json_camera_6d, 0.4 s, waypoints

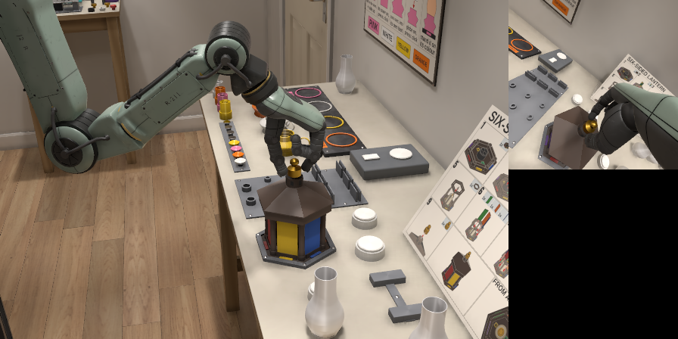R 74 -8 1125, -1 89 45, 99 -7 16, 15, tips 14 33 149, 26 81 150, 8 54 84, -14 49 74. Base. Camera 1556, -3 -88 -47
{"arm": {"position": [0.074, -0.008, 1.125], "rotation": [-0.171, -0.445, 0.879, 0.985, -0.068, 0.157], "gripper": 0.015, "thumb": [0.014, 0.033, 0.149], "index": [0.026, 0.081, 0.150], "middle": [0.008, 0.054, 0.084], "ring": [-0.014, 0.049, 0.074]}, "base": [0.000, 0.000, 0.000]}

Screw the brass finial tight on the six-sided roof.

{"arm": {"position": [0.074, -0.008, 1.125], "rotation": [-0.171, -0.445, 0.879, 0.985, -0.068, 0.157], "gripper": 0.000, "thumb": [0.006, 0.048, 0.148], "index": [0.035, 0.066, 0.149], "middle": [0.008, 0.054, 0.083], "ring": [-0.014, 0.050, 0.074]}, "base": [0.000, 0.000, 0.000]}
